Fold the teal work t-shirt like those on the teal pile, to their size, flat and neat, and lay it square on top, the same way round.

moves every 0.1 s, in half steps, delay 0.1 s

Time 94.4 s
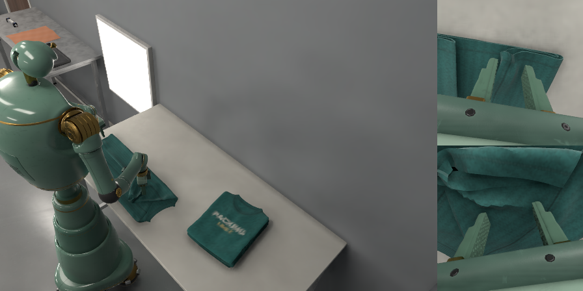C543 R422868550500600499479501598057e405793483 L344864643511599511571484569033e276773624

R486508497
R481500495
R479500494
R475500492
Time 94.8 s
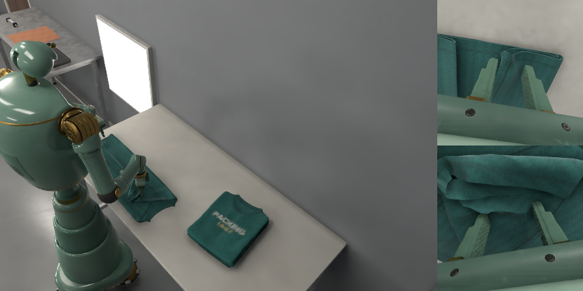C543 R420870549500600500479500598057e403793483 L344864643512599511571484569033e276773624

R471500491e492498486
R471498491
R473500492
R472500494
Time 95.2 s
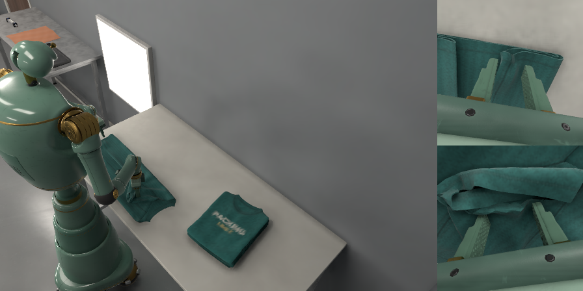C543 R414870548500600500479500598057e401793481 L344864643512599511571484569033e276773624

R472500494
R471500493
R471500491
R471500493
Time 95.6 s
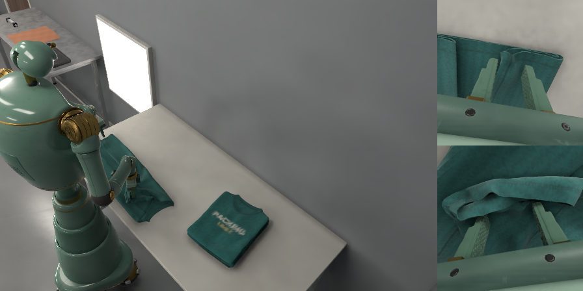C543 R408871546500600500480500598057e398793479 L344864643512599511571484569033e276773624

R471500493
R471500493
R473498492
R473496492
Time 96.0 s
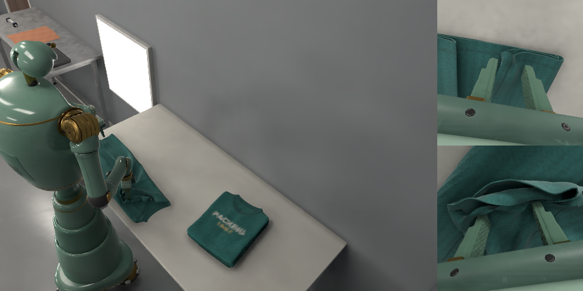C543 R402870545500600500480500598057e395793477 L344864643512599511571484569033e276773624

R471494493
R472488494
R475480492
R481466495
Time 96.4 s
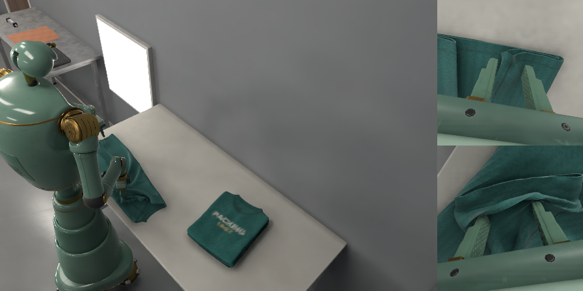C543 R397868543500600500480500598057e391793475 L344864643512599511571484569033e276773624

R485456494
R493468497
hold
hold
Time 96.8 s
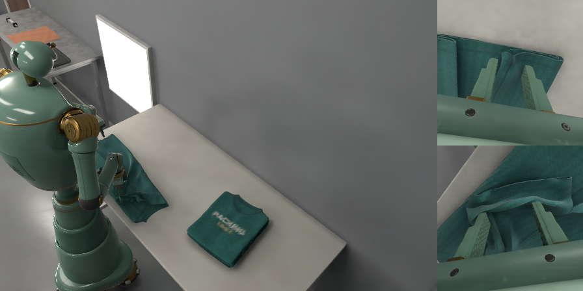C543 R394862543500600500479500598057e388792472 L344864643512599511571484569033e276773624

R500500500
R500498500500498500500
R498498499500492500500
R498498499500486500500
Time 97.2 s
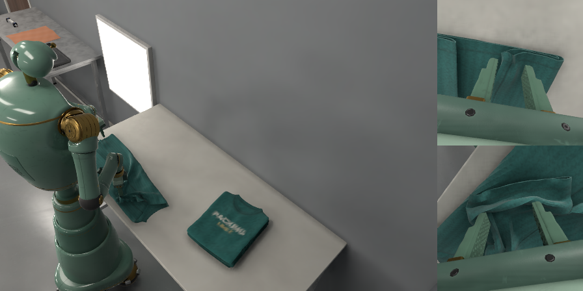C543 R394862543500600500478500598057e388792473 L344864643512599511571484569033e276773624

R498498499500478500500
R500496500500472500500e529498496
R498496499500468500500
R498496499500464500497
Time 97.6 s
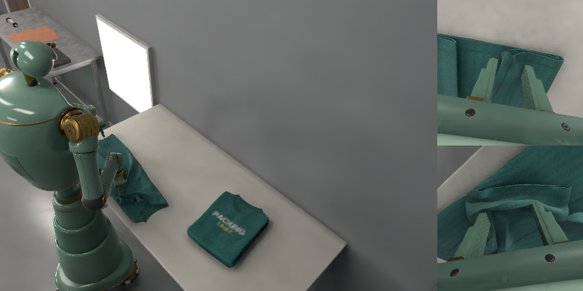C543 R394861543500600500462500593057e391792472 L344864643512599511571484569033e276773624

R498496499500462500500
R498496499500462500500
R498498499499462502500
R499498497499462502500
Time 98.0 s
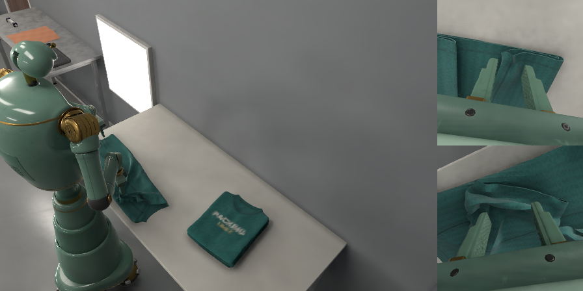C543 R393860542501600500439500579054e397791472 L344864643512599511571484569033e276773624

R498498499500462500500
R498498499500464500500
R498500499500464500500
R498500499500462500497
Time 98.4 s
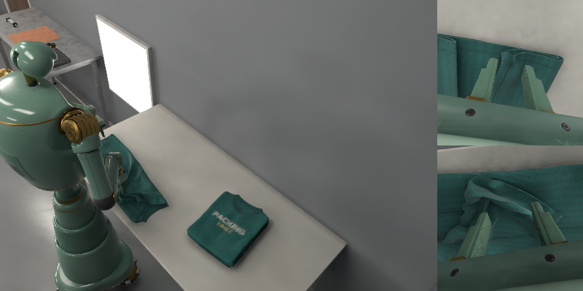C543 R393860542500600500420500560054e402790472 L344864643512599511571484569033e276773624

R498500499500462500500
R499500497500462500500
R498502499500464500500
R498502499500464500500
